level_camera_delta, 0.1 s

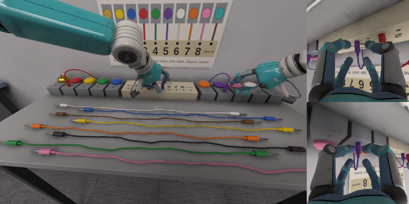R 326 192 383, -35 71 60, -86 -50 8, 31, tips 0 -22 123, 20 0 122, 0 22 122, -22 0 122. L 19 192 404, 36 73 58, -90 44 0, 37, tips 0 27 124, 27 0 124, 0 -24 123, -24 0 123. Base. Head 0 35. Camera 277, 0 57 82, 100 0 0

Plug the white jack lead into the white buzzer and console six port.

R506484486496496494503t500498501i504500501m500501501r499500501 L484484487497504506497t500498499i497500499m500500501r500500500
